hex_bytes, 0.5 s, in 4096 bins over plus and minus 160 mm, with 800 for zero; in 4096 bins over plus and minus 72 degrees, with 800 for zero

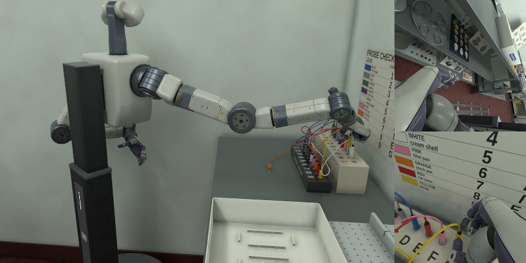R 578 419 1206, 3 86 52, 100 -5 2, 10, tips 18 29 107, 18 64 108, 6 43 74, -9 41 68, -22 39 59. L -299 576 1449, -24 3 -97, -87 -46 20, 96, tips 15 12 123, 21 -106 124, 4 -106 125, -13 -107 122, -28 -104 102. Base. Camera 591, 0 31 95, 100 -1 0

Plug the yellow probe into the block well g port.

8088027C081569A80DE548008008008008008008008008008008007F1800800800800800800800800800000800800800800800800800800800800800800800800800800800800
